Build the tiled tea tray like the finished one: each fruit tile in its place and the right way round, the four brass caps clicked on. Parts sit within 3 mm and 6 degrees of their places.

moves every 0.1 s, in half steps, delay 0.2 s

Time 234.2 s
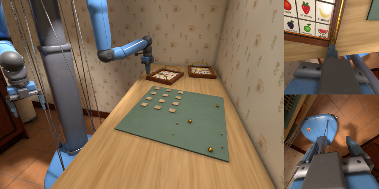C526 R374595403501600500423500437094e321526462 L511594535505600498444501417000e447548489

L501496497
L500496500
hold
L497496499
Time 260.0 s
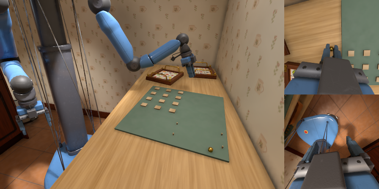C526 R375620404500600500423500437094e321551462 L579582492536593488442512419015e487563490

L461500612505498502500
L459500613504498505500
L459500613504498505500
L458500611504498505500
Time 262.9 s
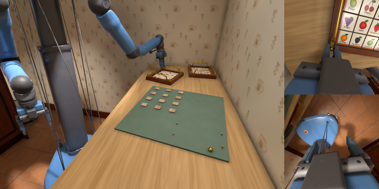C526 R375620404500600500423500437094e321551462 L544596582517598487444499417015e483553530

hold
L500500500500500500510
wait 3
L500498500
L498492501503500501500
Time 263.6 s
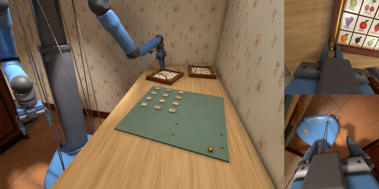C526 R375620404500600500423500437094e321551462 L544596582517598487444499417025e483553530

L496486502504500505500
L495484503503500507500
L495484504504500505500
hold
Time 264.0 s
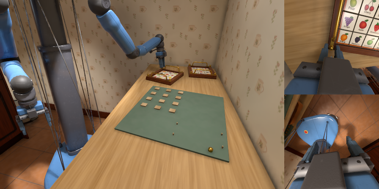C526 R375620404500600500423500437094e321551462 L544595583516598489444500417025e483553530

L500498500501500502500
L500500500
L500500500500500500475
hold
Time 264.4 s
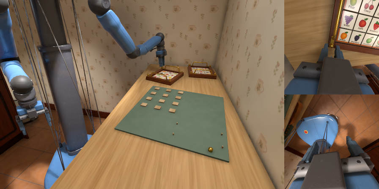C526 R375620404500600500423500437094e321551462 L543593583513599491444500417025e484552530

hold
hold
hold
hold
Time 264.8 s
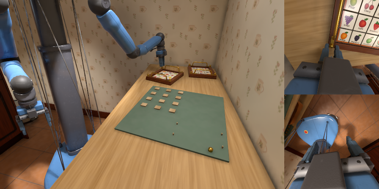C526 R375620404500600500423500437094e321551462 L543593583513599491444500417013e484552530

hold
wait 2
L500504500
L500508500
L499510498
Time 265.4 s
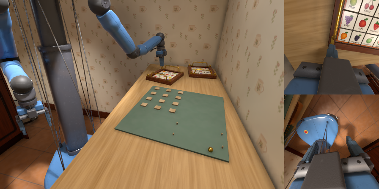C526 R375620404500600500423500437094e321551462 L543593583513599491444500417000e484552530

L499508498
hold
hold
L500516500
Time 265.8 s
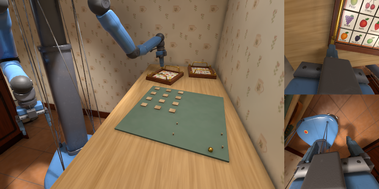C526 R375620404500600500423500437094e321551462 L543594583514599491444500417000e483552530

L500522500
L499530498
L499534498
L501534497
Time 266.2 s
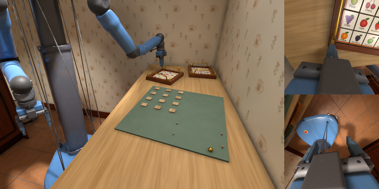C526 R374620403500600500423500437094e321551462 L543594583514599492444501417000e483552530

hold
hold
L501514497
L501498497497500504524
L501494497
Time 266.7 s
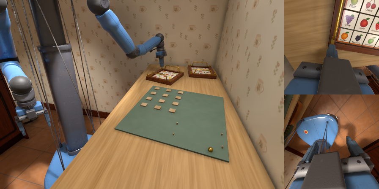C526 R374620403500600500423500437094e321551462 L543594583515599492444501417000e483552530

hold
hold
L497496499
hold
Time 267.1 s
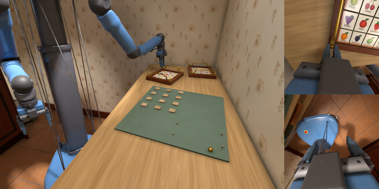C526 R375620404500600500423500437094e321551462 L544594583513599491444499417020e484552530

L501502502
L503510501
L504516498
L503514496
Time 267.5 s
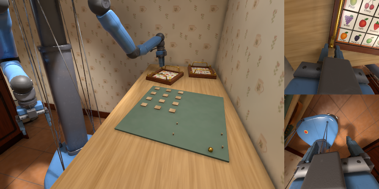C526 R375620404500600500423500437094e320551462 L543594583513599491444500417024e483552530

L501510497
hold
hold
L500500500502500499476
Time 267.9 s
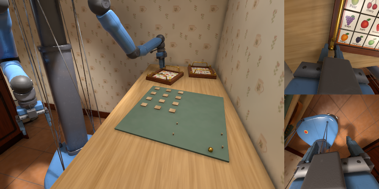C526 R375620404500600500423500437094e321551462 L544597583513599491444500417024e483552530

hold
L500498500
hold
hold
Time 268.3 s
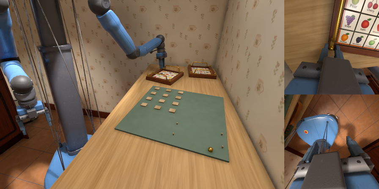C526 R375620404500600500423500437094e321551462 L544597583513599491444500417024e483553529

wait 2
L500498500
L500496500
L500496500
hold
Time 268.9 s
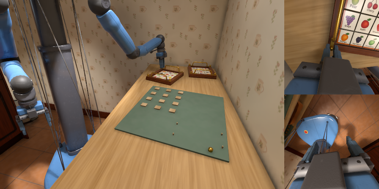C526 R375620404500600500423500437094e321551462 L544596583513599491444500417014e483553530

hold
L500492500
L500486500
L500486500
L500490500
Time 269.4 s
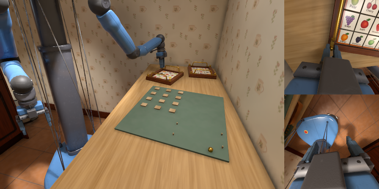C526 R375620404500600500423500437094e321551462 L544595583513599491444500417015e483553530

L500494500
hold
hold
L499504498
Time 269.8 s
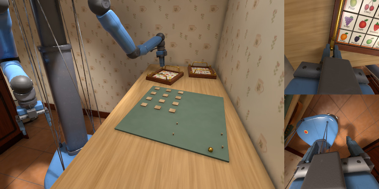C526 R375620404500600500423500437094e321551462 L544593583513599491444500417015e484552530

L499508498
L500510500
L500508500
L500508500
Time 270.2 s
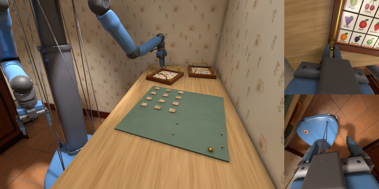C526 R375620404500600500423500437094e321551462 L544594583513599491444500417015e483553530

L500508500
hold
L498500501
hold
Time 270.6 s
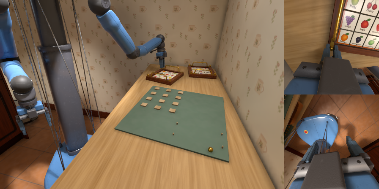C526 R375620404500600500423500437094e321551462 L544596583513599491444500417015e483553530

L500500500
L500500500498500501510
hold
hold
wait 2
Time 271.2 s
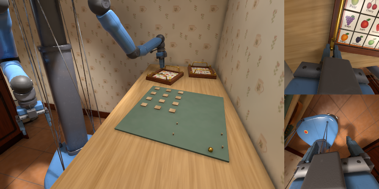C526 R375620404500600500423500437094e321551462 L544596583513599491444500417015e483552530

hold
hold
L498492501
L498486501
L496484502
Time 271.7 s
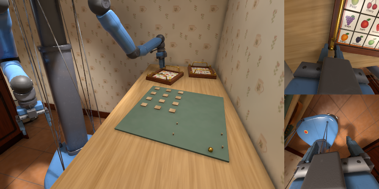C526 R375620404500600500423500437094e321551462 L544596583513599491444500417025e483552530

L496484502
hold
hold
L500500500500500500475
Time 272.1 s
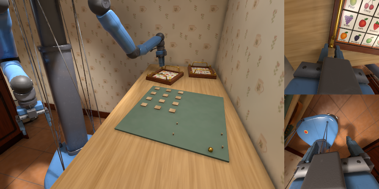C526 R375620404500600500423500437094e321551462 L543593583513599491444500417025e483552530

hold
hold
hold
hold
hold
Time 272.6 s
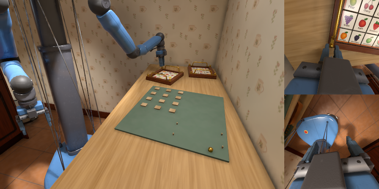C526 R375620404500600500423500437094e321551462 L543593583513599491444500417012e483552530

hold
L500504500
L500508500
L500508500
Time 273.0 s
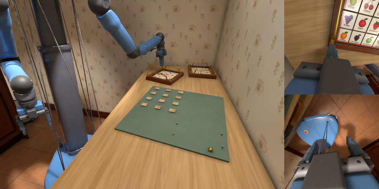C526 R375620404500600500423500437094e321551462 L543593583513599491444500417000e483552530

L500508500
hold
hold
hold
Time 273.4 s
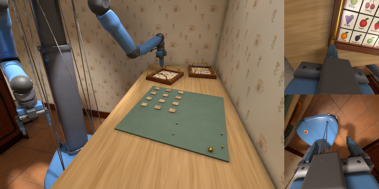C526 R375620404500600500423500437094e321551462 L543594583514599491444500417000e483552530

L499518498
L499528498
L499538498
L501544497
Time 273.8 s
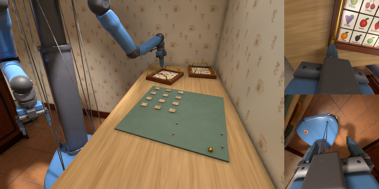C526 R375620404500600500423500437094e321551462 L543594583514599491444501417000e483552530

L501546497
hold
hold
L501520497
L501498497498498505524
